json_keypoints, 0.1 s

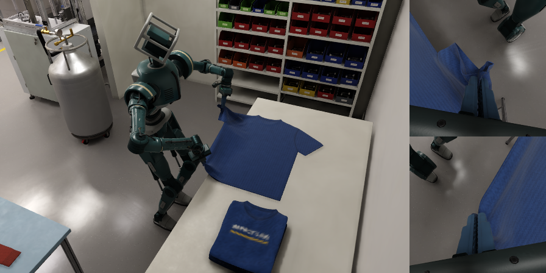R 397 -199 874, 0 37 -93, 67 69 28, 3. L 320 267 943, 0 -34 -94, -65 72 -26, 4. Base. Camera 1021 -1417 2156, -35 70 -63, 90 43 -3
{"right": {"points": [397.2, -244.2, 985.5, 389.3, -207.5, 870.9, 405.0, -191.3, 877.4]}, "left": {"points": [319.5, 307.6, 1055.3, 312.2, 275.2, 939.4, 327.6, 258.1, 945.6]}, "base": [0.0, 0.0, 0.000]}

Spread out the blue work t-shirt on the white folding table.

{"right": {"points": [398.4, -245.4, 985.4, 390.7, -206.7, 871.6, 405.5, -192.0, 877.7]}, "left": {"points": [322.0, 309.1, 1055.9, 315.0, 274.8, 940.6, 329.7, 259.1, 946.5]}}
